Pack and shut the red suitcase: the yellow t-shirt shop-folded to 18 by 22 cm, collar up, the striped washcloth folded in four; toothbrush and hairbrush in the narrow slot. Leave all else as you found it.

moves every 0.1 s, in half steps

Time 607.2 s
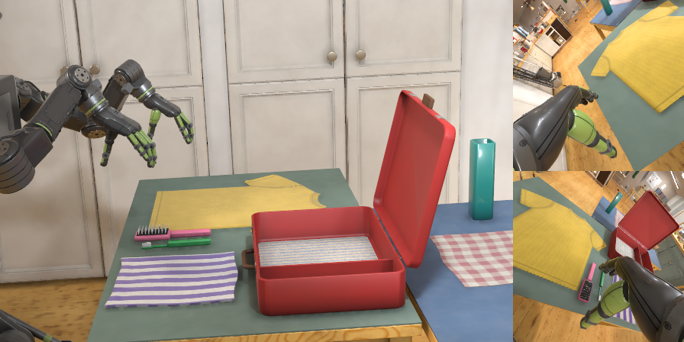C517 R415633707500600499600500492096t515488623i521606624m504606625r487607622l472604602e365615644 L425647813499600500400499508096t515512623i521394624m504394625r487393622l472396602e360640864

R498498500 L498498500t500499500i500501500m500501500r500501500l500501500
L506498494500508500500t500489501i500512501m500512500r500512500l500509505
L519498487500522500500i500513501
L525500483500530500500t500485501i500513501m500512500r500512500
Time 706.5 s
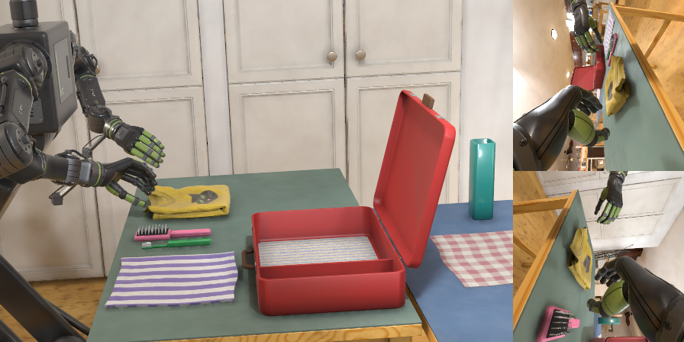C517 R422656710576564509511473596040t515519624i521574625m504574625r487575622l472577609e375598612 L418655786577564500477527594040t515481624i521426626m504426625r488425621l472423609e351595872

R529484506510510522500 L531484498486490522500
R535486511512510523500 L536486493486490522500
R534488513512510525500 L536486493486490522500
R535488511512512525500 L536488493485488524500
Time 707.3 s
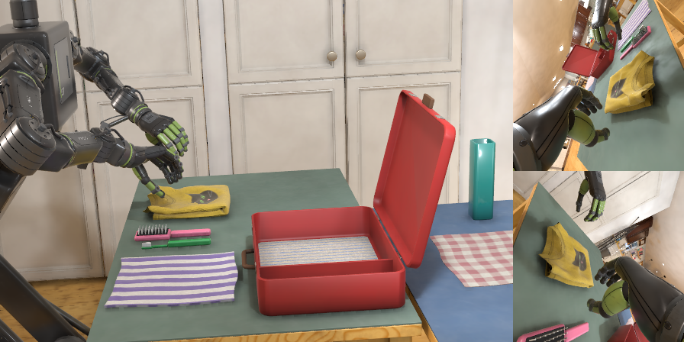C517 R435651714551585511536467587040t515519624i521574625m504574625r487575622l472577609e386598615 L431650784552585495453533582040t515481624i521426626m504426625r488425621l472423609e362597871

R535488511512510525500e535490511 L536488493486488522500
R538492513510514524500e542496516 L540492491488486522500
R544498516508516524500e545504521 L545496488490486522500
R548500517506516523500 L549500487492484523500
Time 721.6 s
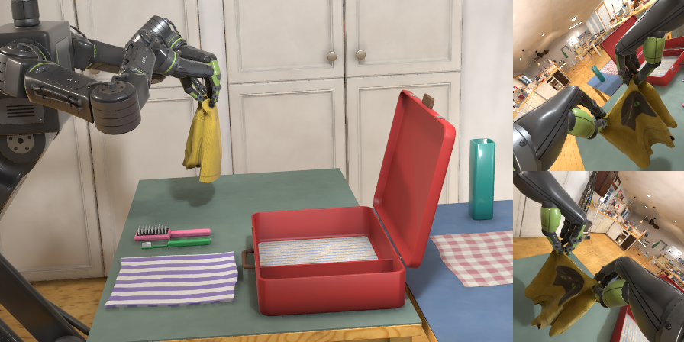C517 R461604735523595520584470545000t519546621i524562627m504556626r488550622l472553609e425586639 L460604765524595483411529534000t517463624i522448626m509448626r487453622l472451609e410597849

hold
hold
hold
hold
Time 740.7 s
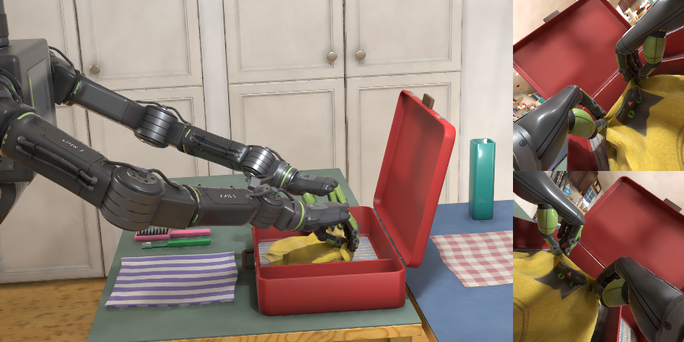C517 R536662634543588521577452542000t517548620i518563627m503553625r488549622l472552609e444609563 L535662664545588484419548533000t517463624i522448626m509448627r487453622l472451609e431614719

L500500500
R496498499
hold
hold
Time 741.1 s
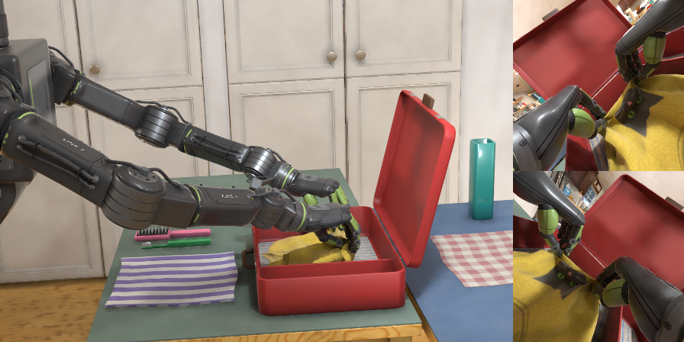C517 R537663634543588521577453542000t517548620i518563627m503553625r488549622l472552609e444609564 L536663664545588484418548532000t517463624i522448626m509448627r487453622l472451609e431614719

hold
hold
L496498501
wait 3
R492482498 L492482500
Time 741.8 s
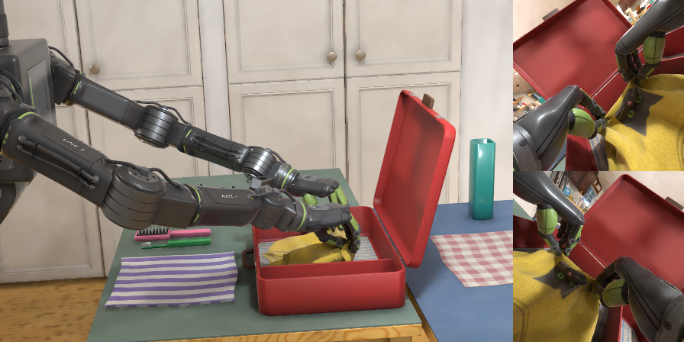C517 R537663634543588521577453542000t517548620i518563627m503553625r488549622l472552609e444609564 L535663664545588484418548532000t517463624i522448626m509448627r487453622l472451609e431614719

R484466497499500496500 L484466499501500496500e496492520
R480458498499500494500 L480458498e493494523
R480462498501500496500 L480462500501500496500e492498519
R484460499501500496500 L482462500501500496500e492498519
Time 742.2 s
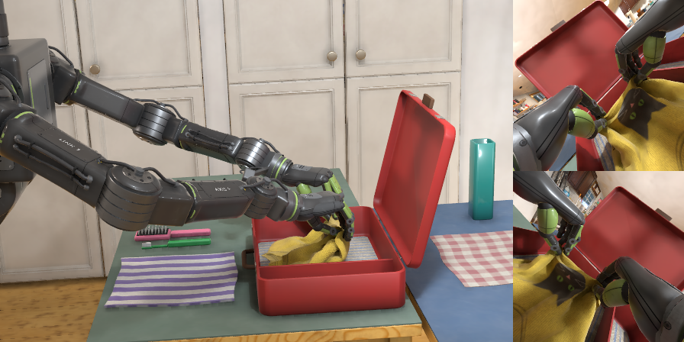C517 R533655633545587521576450542000t517548620i518563627m503553625r488549622l472552609e443607558 L532655663547587484420550533000t517463624i522448626m509448627r487453622l472451609e429614724

R484460499501500496500 L484462501501498496500e494496517
R482462498501500496500 L484462499501498496500
R482462498501502496500 L482460498499500494500
R480464498499502496500 L480464498
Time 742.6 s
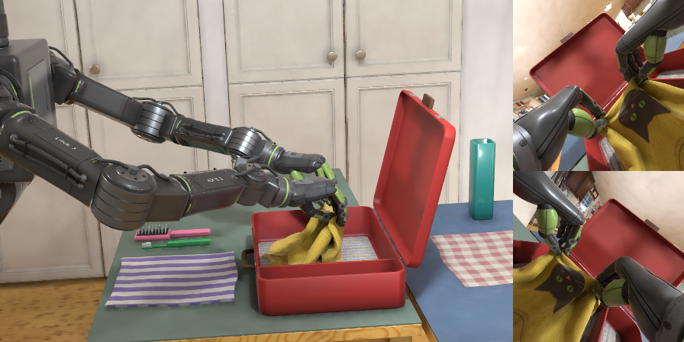C517 R530647633548585521574448542000t517548620i518563627m503553625r488549622l472552609e442605554 L529647663551585485421553532000t517463624i522448626m509448627r487453622l472451609e427613728

R478468498499500496500e499486484 L478468500500500498500
R478468500 L476470499500500498500
R478468500500500498500 L476470499501500496500
R476470499500500498500 L476470499
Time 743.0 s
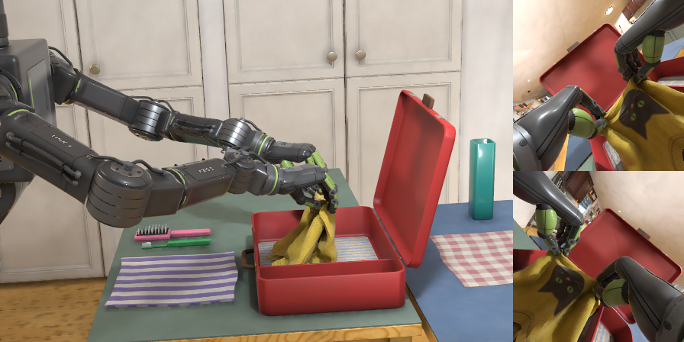C517 R526641633550584521573446542000t517548620i518563627m503553625r488549622l472552609e441603549 L524641663553584485422554532000t517463624i522448626m509448627r487453622l472451609e425613732

R476470499500500498500 L476468499500500498500
R476468497501500496500 L478468500500500498500
R478468498 L478468500500500498500
R478470498500500498500 L476468497501500496500
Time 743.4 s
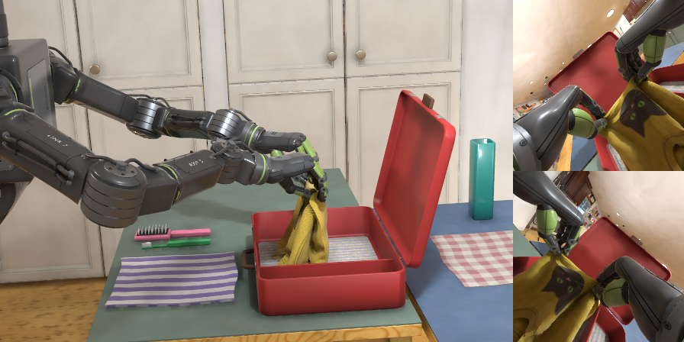C517 R521634633552583521572444542000t517548620i518563627m503553625r488549622l472552609e440601546 L520634663554583485423556532000t517463624i522448626m509448627r487453622l472451609e424612735

R476468499500500498500 L476468499
R476468499500502498500 L478470500500500498500
R478468498501502496500 L478468500498500498500e498488512
R478468498 L476468499e498488512
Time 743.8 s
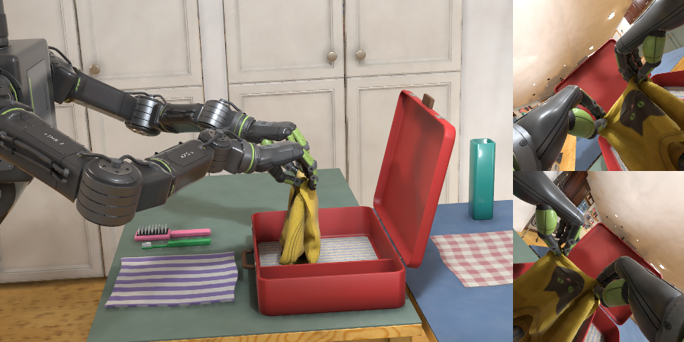C517 R517629633553582521571443541000t517548620i518563627m503553625r488549622l472552609e439600543 L516629663555582485424557532000t517463624i522448626m509448627r487453622l472451609e422611738

R476468499 L476468499500500498500e498490510
R480466500 L480468498e502488509
R484466499 L486466499500500498500
R486464499e504478493 L486464499
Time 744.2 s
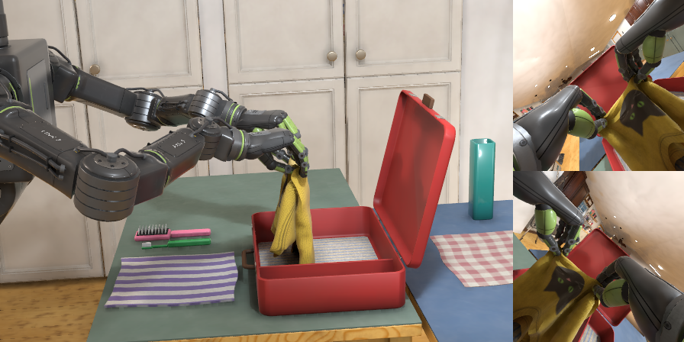C517 R513621632554581521571442541000t517548620i518563627m503553625r488549622l472552609e439597541 L511621662557581485425558532000t517463624i522448626m509448627r487453622l472451609e422608740

R488464500e505476495 L486462499
R488464500498500498500e503480495 L486462499
R486464499e503480495 L488464500
R486462499500500500500 L486464499
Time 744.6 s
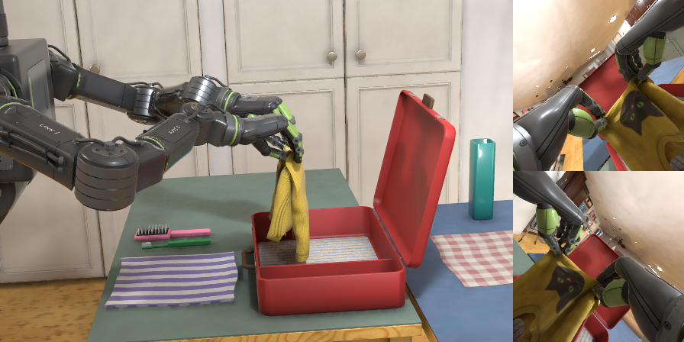C517 R511614632555581521570442541000t517548620i518563627m503553625r488549622l472552609e439592540 L509614662557581485425558532000t517463624i522448626m509448627r487453622l472451609e423605741

R486464499 L486464499
R486462499 L485462501
R486464499 L485464501
R486464499 L486464499
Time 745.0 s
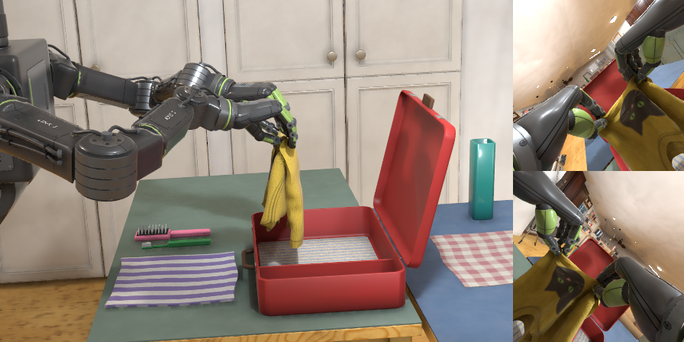C517 R508607632554581521571442541000t517548620i518563627m503553625r488549622l472552609e440588539 L507607662557581485425558532000t517463624i522448626m509448627r487453622l472451609e424601742

R486466499 L486466499
R476476497 L476476499
R466490497 L465490499500500502500
R460496496500500502500 L460498498
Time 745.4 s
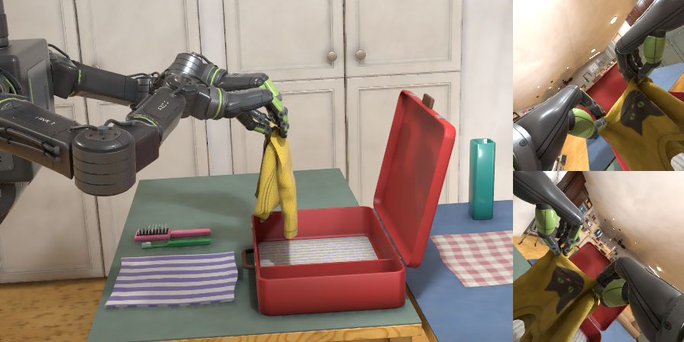C517 R503601632554581521571442541000t517548620i518563627m503553625r488549622l472552609e439586537 L502601662556581485425558532000t517463624i522448626m509448627r487453622l472451609e424600743

R460498498 L460498498502500502500e494494509
R460498498500500502500 L462496498
R462498496500500502500e494490489 L462496496500500502500
R462498496500500502500e495492493 L460498496
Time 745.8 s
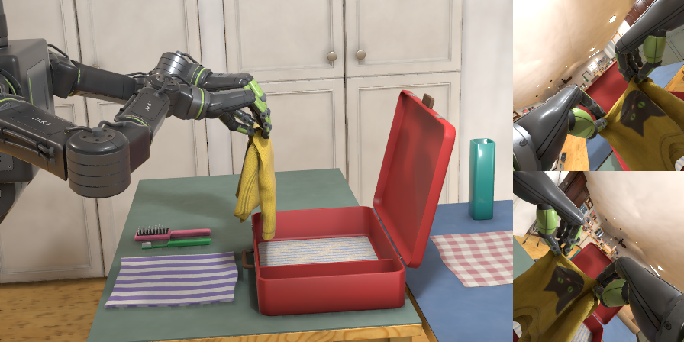C517 R495601631553582521571443541000t517548620i518563627m503553625r488549622l472552609e438586535 L493601661555582485424557532000t517463624i522448626m509448627r487453622l472451609e423599745

R460496498500500502500 L460498498500500502500
R460496498 L460498498
R464500497500500502500 L464500499502502502500
R478512498 L478512500
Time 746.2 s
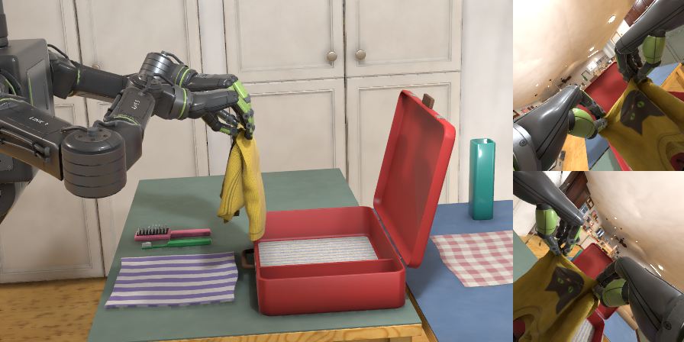C517 R487601631552583521572444541000t517548620i518563627m503553625r488549622l472552609e436586534 L485601661554583485424556532000t517463624i522448626m509448627r487453622l472451609e421600746

R490524500500500500500 L492524500500500500500
R498530500500500498500 L498530500500500498500
R498528500 L498528500
R498516500 L496518499500500498500
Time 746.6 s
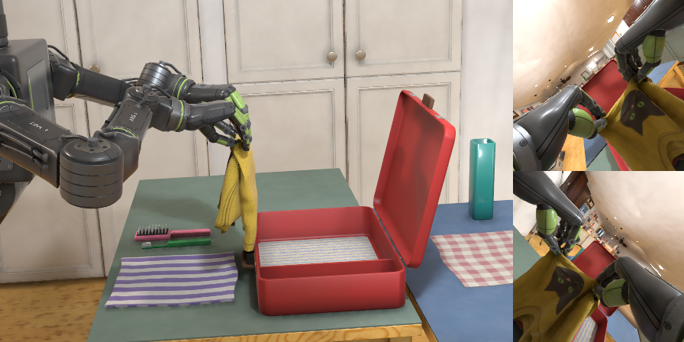C517 R486607631553582521572444541000t517548620i518563627m503553625r488549622l472552609e435590534 L484607661555582485424556532000t517463624i522448626m509448627r487453622l472451609e419604747

hold
R498498500
hold
hold
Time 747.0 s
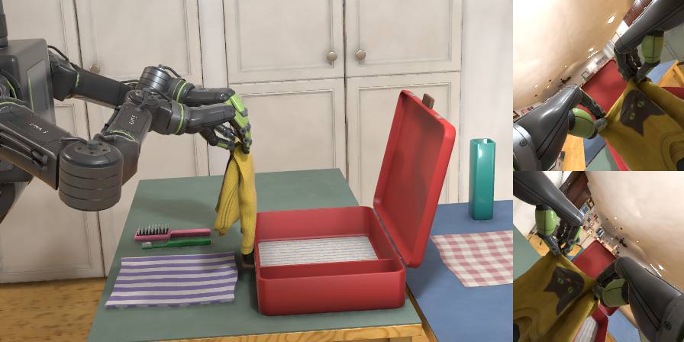C517 R486608631553582521572444541000t517548620i518563627m503553625r488549622l472552609e435590534 L484608661555582485424557532000t517463624i522448626m509448627r487453622l472451609e418604747

hold
R498512500500500498500 L500510502
R498526500 L498524502500500498500
R498532500498500498500e494516499 L498532500501498496500
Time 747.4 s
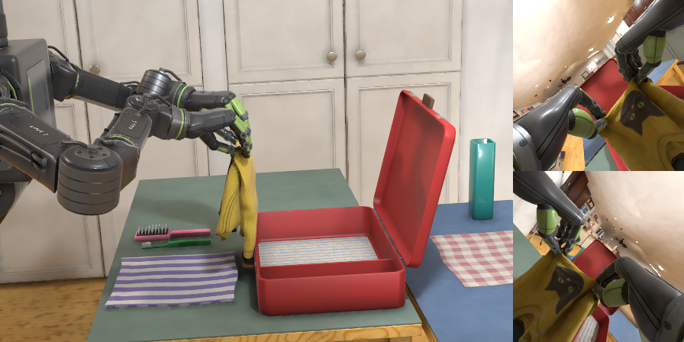C517 R486611631553582521571443541000t517548620i518563627m503553625r488549622l472552609e434593533 L484611661555582485424557532000t517463624i522448626m509448627r487453622l472451609e417606747

R498528500e495512497 L498530500
R496516499500502498500e496510499 L498518500
hold
hold
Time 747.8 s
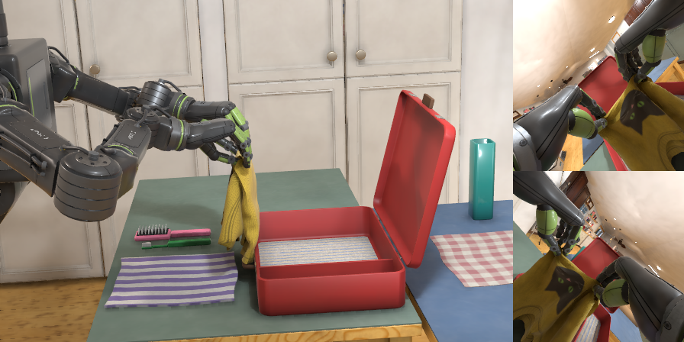C517 R486615631554581521571442541000t517548620i518563627m503553625r488549622l472552609e433594534 L484615661557581486425558532000t517463624i522448626m509448627r487453622l472451609e415609747

hold
hold
hold
hold
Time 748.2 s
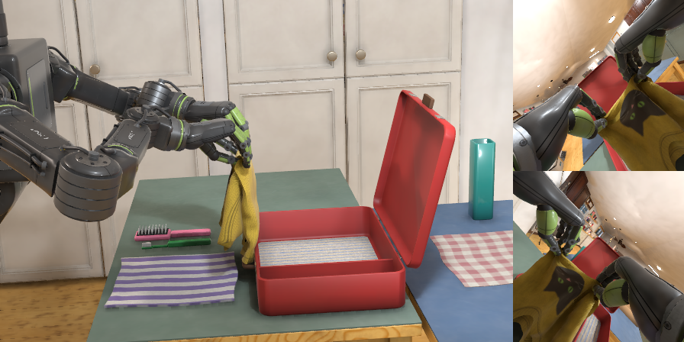C517 R486615631554581521571442541000t517548620i518563627m503553625r488549622l472552609e433594534 L484615661556581486425558532000t517463624i522448626m509448627r487453622l472451609e415609747

hold
hold
hold
hold
